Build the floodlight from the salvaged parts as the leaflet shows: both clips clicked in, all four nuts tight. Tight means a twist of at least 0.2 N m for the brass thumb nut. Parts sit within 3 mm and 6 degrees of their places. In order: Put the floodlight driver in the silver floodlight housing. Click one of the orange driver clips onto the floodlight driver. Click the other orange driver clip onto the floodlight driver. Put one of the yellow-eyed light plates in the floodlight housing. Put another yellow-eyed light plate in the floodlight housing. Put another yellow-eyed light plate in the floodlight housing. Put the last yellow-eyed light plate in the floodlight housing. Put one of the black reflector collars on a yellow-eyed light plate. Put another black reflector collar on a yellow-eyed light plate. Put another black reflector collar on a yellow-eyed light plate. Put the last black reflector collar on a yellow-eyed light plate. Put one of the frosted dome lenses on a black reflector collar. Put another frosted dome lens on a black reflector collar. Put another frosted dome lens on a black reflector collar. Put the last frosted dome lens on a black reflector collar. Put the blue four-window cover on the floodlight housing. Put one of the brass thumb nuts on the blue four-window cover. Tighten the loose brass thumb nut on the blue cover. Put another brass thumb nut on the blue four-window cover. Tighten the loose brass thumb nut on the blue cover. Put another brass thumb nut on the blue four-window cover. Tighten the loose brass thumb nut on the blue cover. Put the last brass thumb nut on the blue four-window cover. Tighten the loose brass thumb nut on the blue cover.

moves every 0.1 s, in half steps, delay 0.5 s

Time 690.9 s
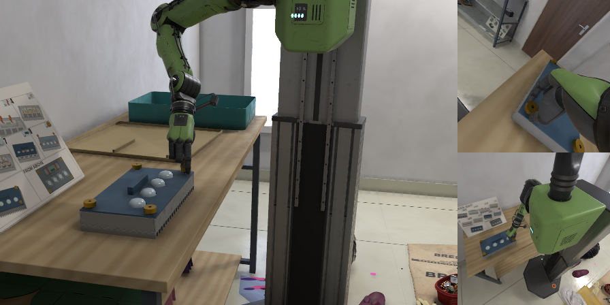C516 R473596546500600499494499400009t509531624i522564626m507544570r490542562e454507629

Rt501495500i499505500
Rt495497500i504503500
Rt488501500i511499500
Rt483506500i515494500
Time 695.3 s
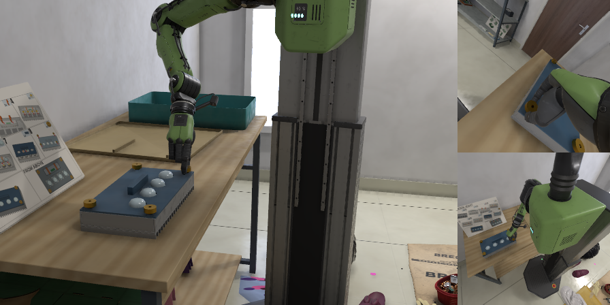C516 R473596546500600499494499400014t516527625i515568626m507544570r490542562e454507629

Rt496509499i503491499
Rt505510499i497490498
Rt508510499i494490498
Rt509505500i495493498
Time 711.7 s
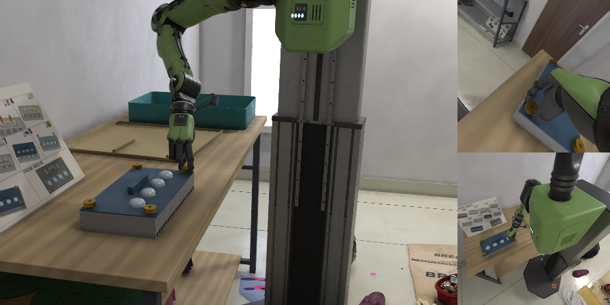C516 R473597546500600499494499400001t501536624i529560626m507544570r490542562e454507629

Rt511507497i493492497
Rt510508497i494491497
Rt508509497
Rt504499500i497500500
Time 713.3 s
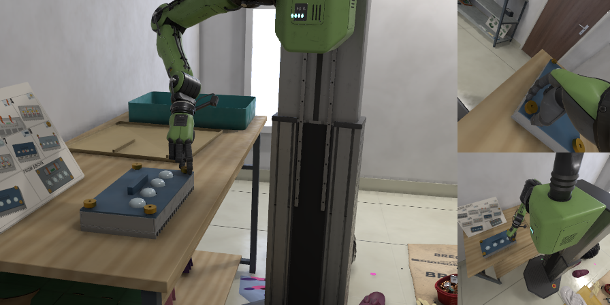C516 R473597546500600499494499400008t499531625i532564626m507544570r490542562e454507629

Rt509504499i494494497
Rt510504498i493494497
Rt511505498i493493497
Rt511506497i493492497
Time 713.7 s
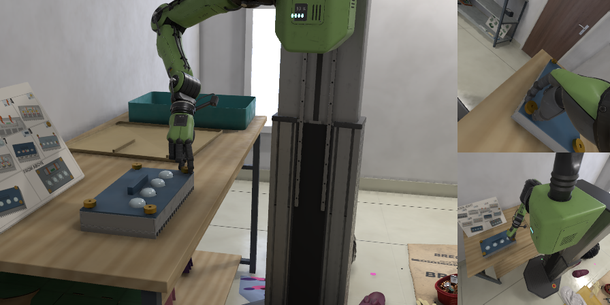C516 R473597546500600499494499400001t502536625i530560626m507544570r490542562e454507629

Rt510507497i493491497
Rt509509497
hold
Rt502498500i498502500
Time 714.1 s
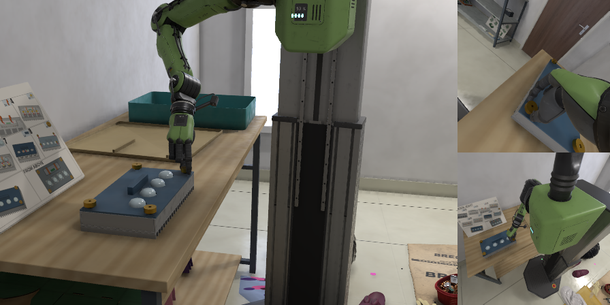C516 R473597546500600499494499400007t507532625i524564626m507544570r490542562e454507629

Rt501495500i499504500
Rt500495500i500504500
Rt494497500i506502500
Rt486502500i512498500
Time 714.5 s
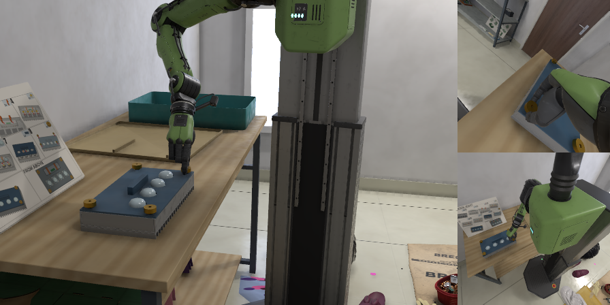C516 R473597546500600499494499400011t516529624i516566626m507544570r490542562e454507629

Rt483507500i515494500
Rt488509500i511492500
Rt497509500i504492499
Rt505510499i497490498
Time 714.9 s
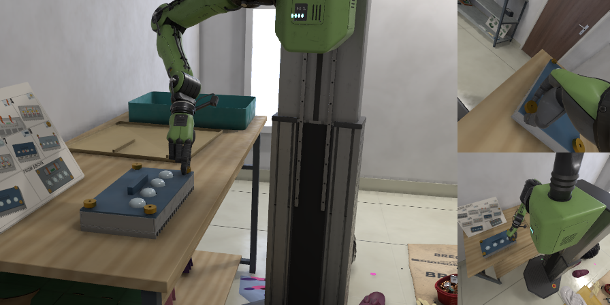C516 R473597546500600499494499400017t515525624i516570626m507544570r490542562e454507629

Rt508510499i494489497
Rt508505500i494492498
Rt508504500
Rt508504499i494494497
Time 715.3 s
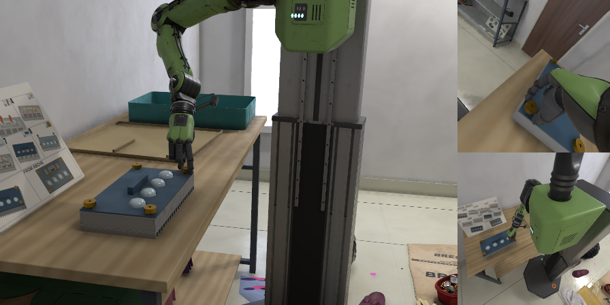C516 R473597546500600499494499400005t499533625i532562626m507544570r490542562e454507629

Rt510504498i494494497
Rt510505498i493493497
Rt511506498i493493498
Rt510507498i493492498
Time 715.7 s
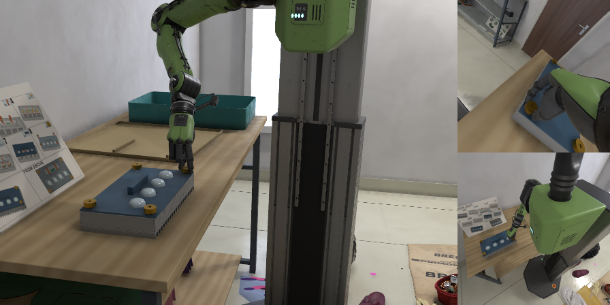C516 R473597546500600499494499400002t503535625i529561626m507544570r490542562e454507629

Rt509508497i494491497
Rt508509497
Rt504499500i498500500
Rt502496500i499503500
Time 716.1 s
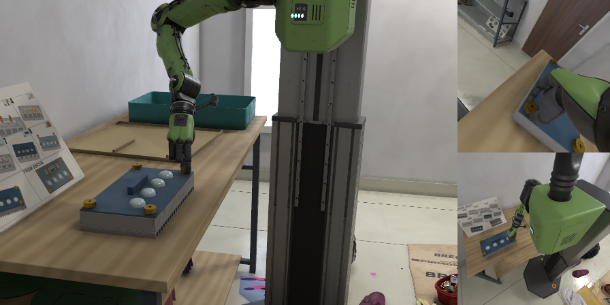C516 R473597546500600499494499400008t509531625i522565626m507544570r490542562e454507629

R502500501t500495500i499504500
Rt496496500i503503500
Rt489500500i510500500
Rt484505500i515495500
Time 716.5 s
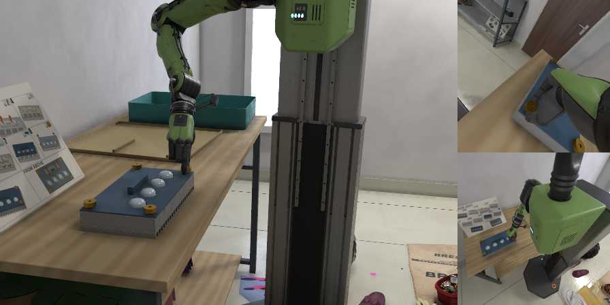C516 R473597546500600499494499400011t516529625i515566626m507544570r490542562e454507629

Rt485508500i514492500
Rt493509499i507492499
Rt502510499i499491498
Rt508511499i494490498
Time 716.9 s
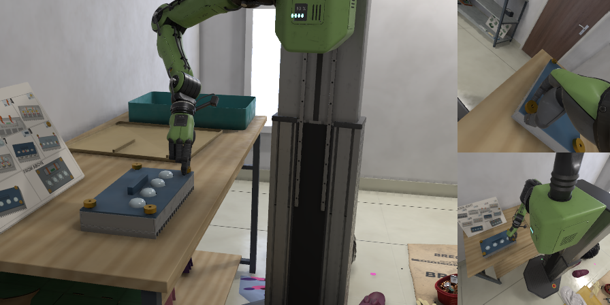C516 R473597546500600499494499400018t512524625i519570626m507544570r490542562e455508629

Rt509506500i494492498
hold
Rt508504500i495493498
Rt509504499i494494497
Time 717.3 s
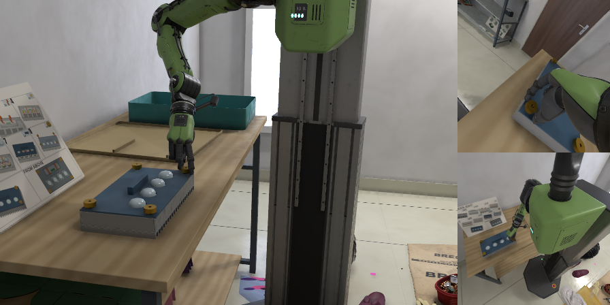C516 R473597546500600499494499400003t500535624i531561625m507544570r490542562e455508629

Rt510504498i493494497
Rt511505498i493493497
Rt511506497i493492497
Rt510508497i494491497
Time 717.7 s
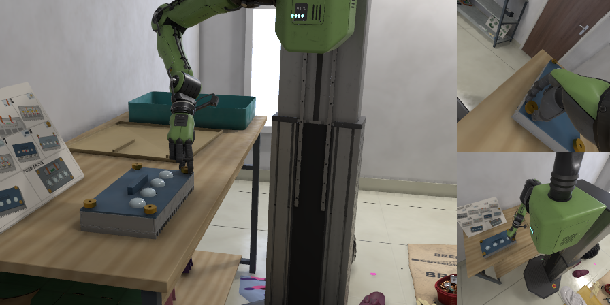C516 R473597546500600499494499400002t503535625i528561626m507544570r490542562e455508629

Rt508509497i495490497
Rt504499500i497500500
Rt502497500i498502500
Rt501495500i499504500
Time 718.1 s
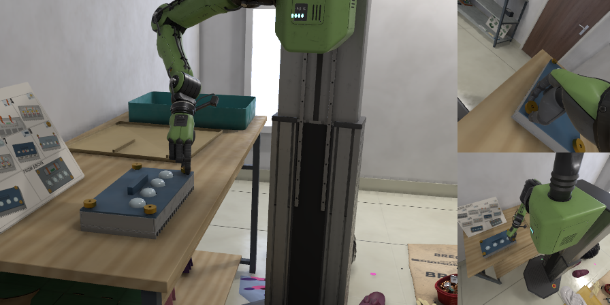C516 R473597546500600499494499400009t510531625i521565626m507544570r490542562e455508629

Rt498496500i501503500
Rt491498500i507501500
Rt485503500i513496500
Rt484507500i515493500
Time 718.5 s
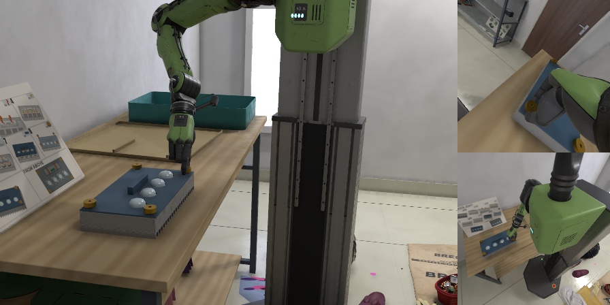C516 R473597546500600499494499400013t516528624i515568626m507544570r490542562e455508629

Rt490508500i510492499
Rt498509500i502492499
Rt506511499i496490498
Rt509511499i494489498
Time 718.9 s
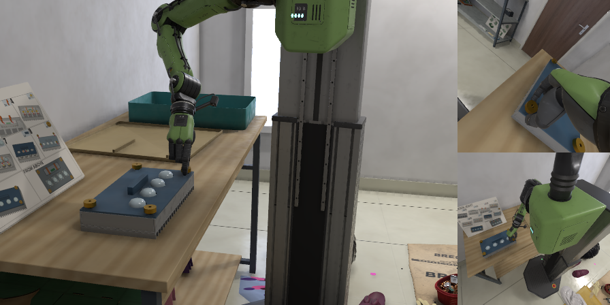C516 R473597546500600499494499400016t508525625i522569626m507544570r490542562e455508629

Rt508505500i495492498
Rt508504500i495493498
Rt509504499i494494497
Rt510504498i493494497
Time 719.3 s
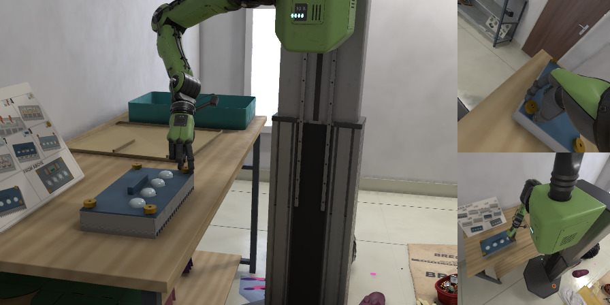C516 R473597546500600499494499400001t500536625i530560625m507544570r490542562e455508629

Rt511505498i493493497
Rt511506498i493492497
Rt510507498i493491497
Rt510508497
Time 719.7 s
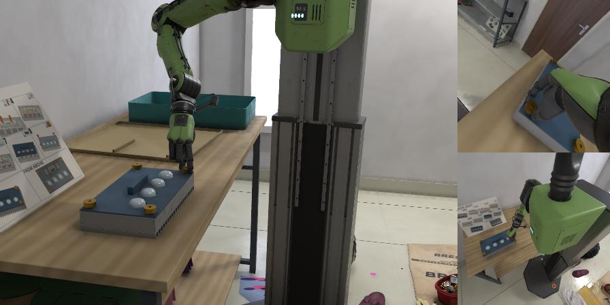C516 R473597546500600499494499400003t503535625i528562626m507544570r490542562e455508629

hold
Rt503498500i499501500
Rt501495500i499504500
Rt500495500
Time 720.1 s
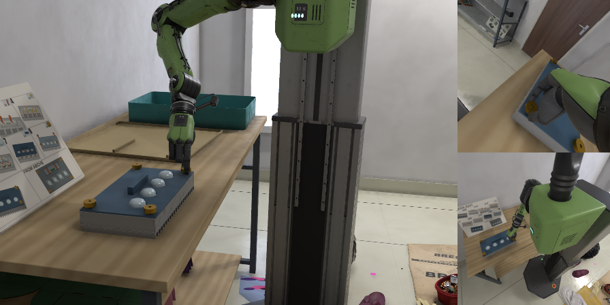C516 R473597546500600499494499400010t511530625i519566626m507544570r490542562e455508629

Rt495497500i504502500
Rt488501500i511499500
Rt483506500i515494500
Rt486508500i513492500
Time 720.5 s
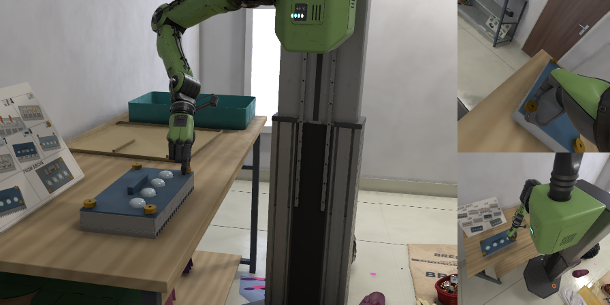C516 R473597546500600499494499400013t517528625i515568626m507544570r490542562e455508629

Rt494509499i505492499
Rt504510499i498491498
Rt509511499i494490497
Rt509506500i494492498
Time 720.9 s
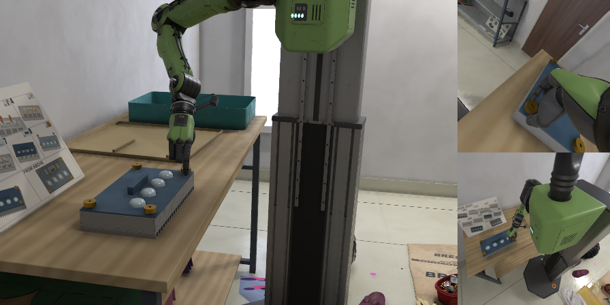C516 R473597546500600499494499400015t505526625i526568626m507544570r490542562e455508629

Rt507504500
Rt507504500
Rt507504499i495493497
Rt508505499
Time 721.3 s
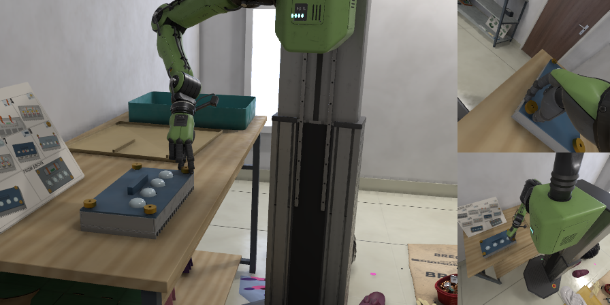C516 R473597546500600499494499400001t501537624i530560625m507544570r490542562e455508629

Rt508505499i495493498
Rt508505499i495492498
hold
Rt507506498i496492497
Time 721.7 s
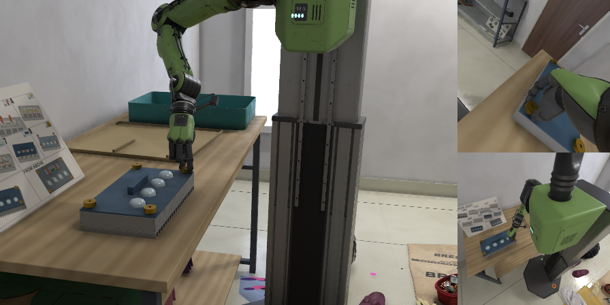C516 R473597546500600499494499400003t503535625i528561626m507544570r490542562e455508629

Rt500498499i499500499
Rt499496499i501502499
Rt497495500i502503500
Rt497497501i503502500
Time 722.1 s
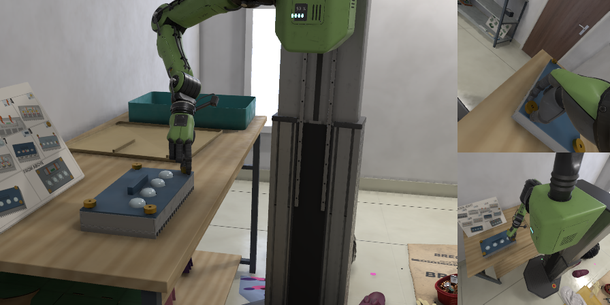C516 R473597546500600499494499400007t507532625i524564626m507544570r490542562e455508629

Rt495500501i505499500
Rt493504500i506496500
Rt494506500i506495500
Rt497506500i502495500
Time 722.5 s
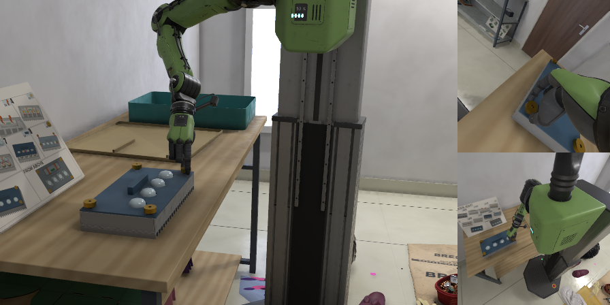C516 R473597546500600499494499400012t506528624i524567626m507544570r490542562e455508629

Rt503508500i498493499
Rt507510499i494490498
Rt509510499i494490497
Rt508504500i495492498
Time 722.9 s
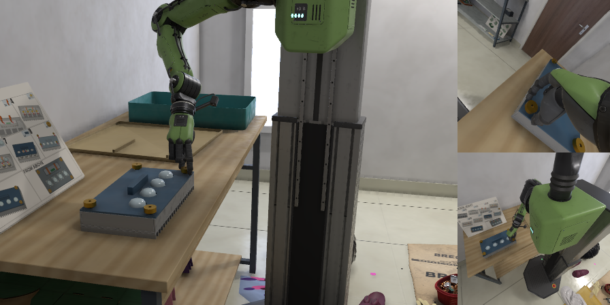C516 R473597546500600499494499400009t498530625i531564626m507544570r490542562e455508629

Ri496493498
hold
hold
hold
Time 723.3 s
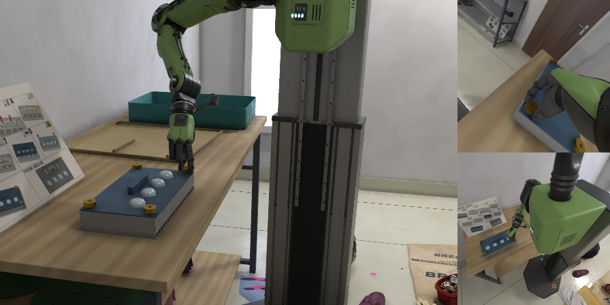C516 R473597546500600499494499400000t501537625i530560626m507544570r490542562e455508629

hold
hold
hold
hold
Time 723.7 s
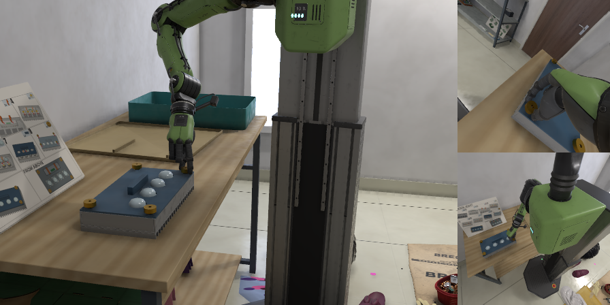C516 R473597546500600499494499400002t503535625i529561626m507544570r490542562e455508629

Rt503505499i497493498
Rt498500499i500499499
Rt495496499i503502499
Rt497495500i501503500
Rt503492500i496506500
Rt511492500i490507500
Rt515493500i487506500
R501500498498500499500t499501500i501499500
Rt501500500i498500500m500499502r500499501
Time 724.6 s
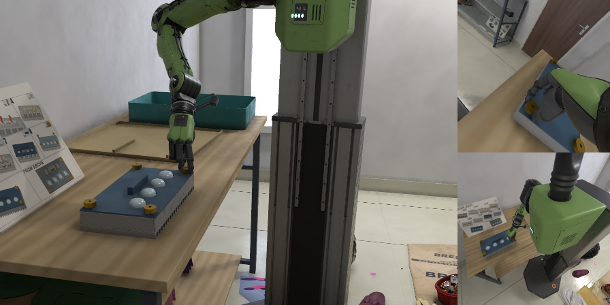C516 R473597546500600499494499400006t499533624i531563626m507544570r490542562e455508629

Rt505498500i495501500m500499505r500499504
Rr500499504
Rt505507500i495496500
Rt501506500i498494500
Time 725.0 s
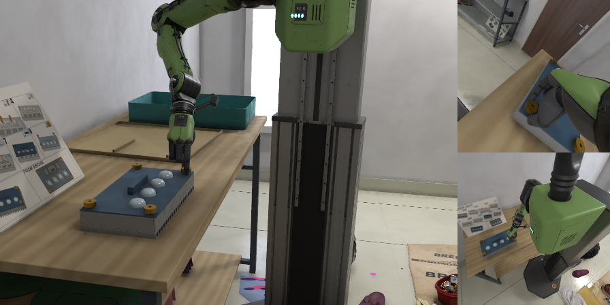C516 R473597546500600499494499400017t510525625i520570626m507544570r490542562e455508629

Rt500506500i500493500
Ri500496499
Rt501507498i502492498m500500498r500500499
Rt501510497i502489497m500500497r500500497
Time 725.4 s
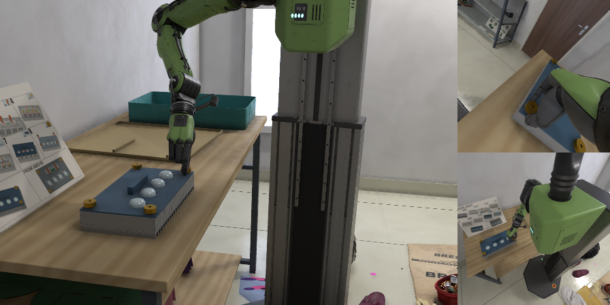C516 R473597546500600499494499400016t515525625i515569626m507543574r490540566e455508629

Rm500500497
Rt501511497i501488497m500500497r500500497
Rm500500497r500500497
Rm500500497
Ri502489497m500500497r500500497
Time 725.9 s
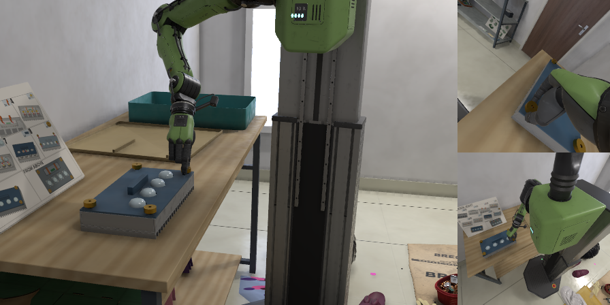C516 R473597546500600499494499400011t515529625i515566626m507544573r490540565e455508629

hold
Rm500500497r500501497
hold
Rm500500497r500501498
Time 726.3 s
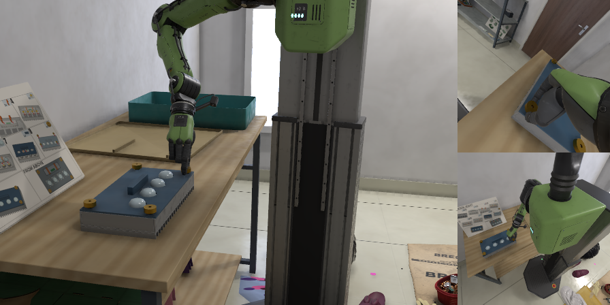C516 R473597546500600499494499400010t515529624i515566626m507544569r490540560e455508629

hold
hold
Rm500501498r500501499
hold
hold
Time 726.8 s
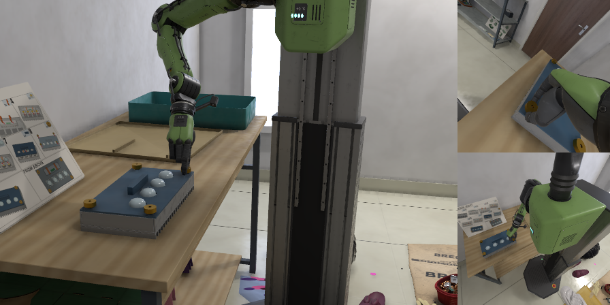C516 R473597546500600499494499400011t515529624i515566626m507544565r490542557e455508629

hold
Rt501509498i501491498m500500501
Rt500500499i500500499m500500502r500500501
Rt500495500i500505500r500499502
Rt497496500i504504500m500500503r500499503
Rt490499500i509501500r500499503
Rt485504500i514496500m500500502
Rt486508500i513493500m500500502
Rt493508500i507492500r500500501
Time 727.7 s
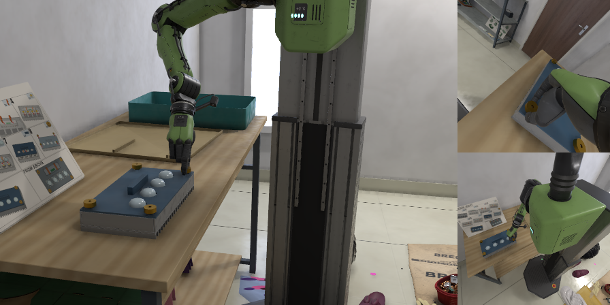C516 R473597546500600499494499400014t515527624i515568626m507545564r490542557e455508629

Rt502510500i500491499
Rt508511499i495489498m500500501r500500501
Rt508510499i494490498r500500501
Rt508505500i495493498
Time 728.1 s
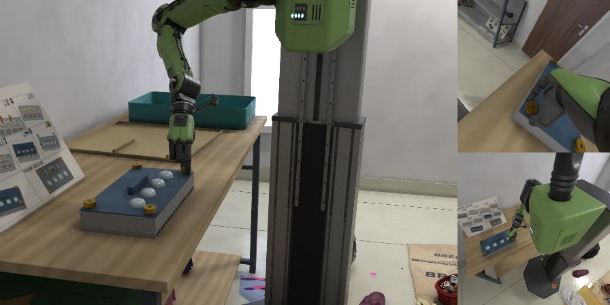C516 R473597546501600499494499400012t500529625i529566626m507545567r490541559e455508629

Rt508504500i494494498r500500501
Rt510504499i494494497
Rt511505498i494494497m500500501
Rt511506498i493494497
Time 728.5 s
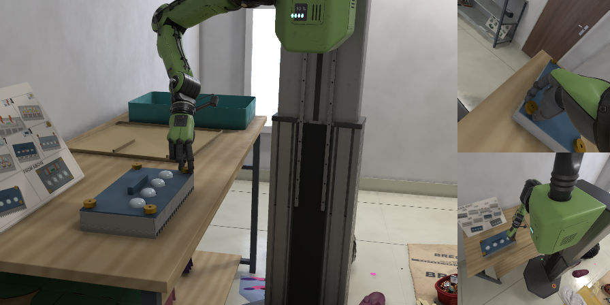C516 R473597546501600499494499400001t501536625i530559626m507545568r490541561e455508629

Rt511507497i493493497
Rt511508497i494492497
Rt509509497i496490498
Ri498490498
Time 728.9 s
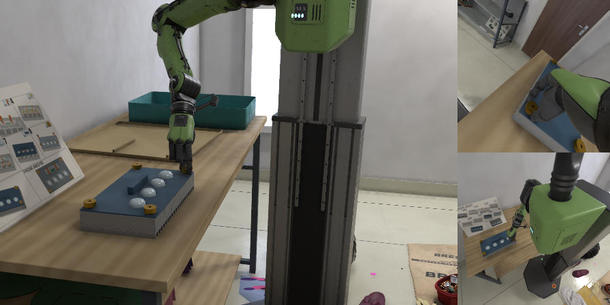C516 R473597546501600499494499400006t505533625i525563626m507545569r490541561e455508629

Rt503498500i498502500
Rt502495500i499505500
Rt500496500i500504500
Rt493498500i506502500
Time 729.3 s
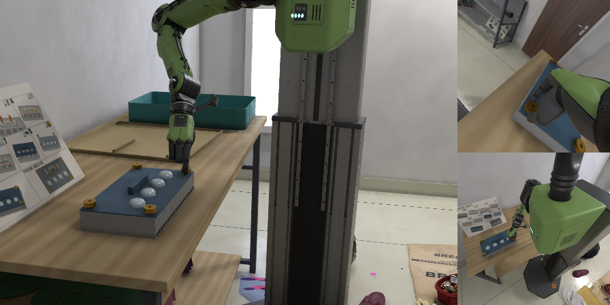C516 R473597546500600499494499400011t514529625i517566626m507545569r490541561e455508629

Rt486503500i513497500
Rt483507500i515493500
Rt489509500i511492500
Rt498509500i503492499
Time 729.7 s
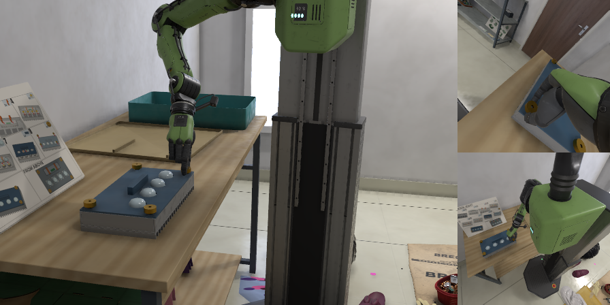C516 R473597546500600498494498400017t516525625i515570626m507545569r490541561e455508629

Rt506511499i496490498
Rt509511499i494490497
Rt509506499i495493498
Rt508504500i495494498
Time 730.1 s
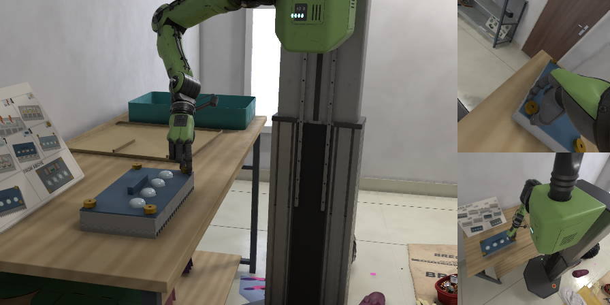C516 R473597546501600499494499400009t499530625i531564626m507545569r490541561e455508629

Rt509504499i494494498
Rt510505498i494494497
Rt510505498i493494497
Rt511507498i493493497
